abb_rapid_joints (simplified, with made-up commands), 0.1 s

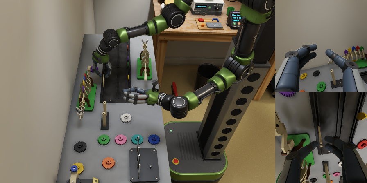R joints -18 28 56 -7 -48 -158, 650 -34 951, -9 10 -99, -100 -1 9, 17, tips 0 -17 146, 12 17 147, -12 17 147. L joints 32 -17 100 85 -72 -25, 526 280 1127, 99 -5 12, -1 -94 -34, 22, tips 0 20 145, 12 -19 147, -12 -19 147. Torso joints 830. Base. Camera 546 1059 1945, -6 -69 -72, -100 4 5
T_ROB_R: MoveAbsJ [-17.5,27.6,55.7,-7.1,-48.3,-157.7], v10, fine, tool0;
T_ROB_R: g_MoveTo 16.7;
T_ROB_R: Set_thumb [0.0,-16.7,145.7];
T_ROB_R: Set_index [11.5,17.2,146.8];
T_ROB_R: Set_middle [-11.5,17.1,146.6];
T_ROB_L: MoveAbsJ [31.6,-17.1,100.4,84.7,-71.5,-24.7], v10, fine, tool0;
T_ROB_L: g_MoveTo 22.0;
T_ROB_L: Set_thumb [0.0,20.2,145.2];
T_ROB_L: Set_index [11.5,-18.6,147.0];
T_ROB_L: Set_middle [-11.5,-19.2,146.6];
Set_torso [830.1];
Set_base [0.0,0.0,0.0];

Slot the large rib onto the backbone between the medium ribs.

T_ROB_R: MoveAbsJ [-17.6,27.8,54.1,-7.3,-46.9,-157.4], v80, fine, tool0;
T_ROB_R: g_MoveTo 7.2;
T_ROB_R: Set_thumb [0.0,-10.7,145.7];
T_ROB_R: Set_index [11.5,12.2,146.8];
T_ROB_R: Set_middle [-11.5,12.1,146.6];
T_ROB_L: g_MoveTo 21.8;
T_ROB_L: Set_thumb [0.0,20.3,145.2];
T_ROB_L: Set_index [11.5,-18.5,147.1];
T_ROB_L: Set_middle [-11.5,-19.3,146.5];
Set_base [0.0,-0.2,0.0];
